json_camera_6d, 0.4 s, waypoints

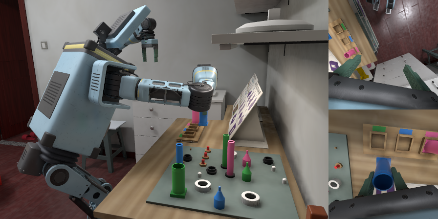R 205 10 1311, 3 97 24, -3 -23 97, 41. L -86 -302 1532, 3 97 24, -60 -18 78, 110. Base. Camera 476, -3 -97 -24
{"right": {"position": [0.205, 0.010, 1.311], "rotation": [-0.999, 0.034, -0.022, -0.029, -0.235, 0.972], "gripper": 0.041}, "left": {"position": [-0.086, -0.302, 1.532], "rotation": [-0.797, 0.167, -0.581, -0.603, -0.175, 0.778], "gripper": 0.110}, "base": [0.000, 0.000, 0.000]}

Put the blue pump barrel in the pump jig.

{"right": {"position": [0.166, 0.012, 1.394], "rotation": [-0.998, 0.047, -0.047, -0.057, -0.244, 0.968], "gripper": 0.031}, "left": {"position": [-0.085, -0.302, 1.533], "rotation": [-0.797, 0.167, -0.580, -0.603, -0.175, 0.778], "gripper": 0.110}, "base": [0.000, 0.000, 0.000]}
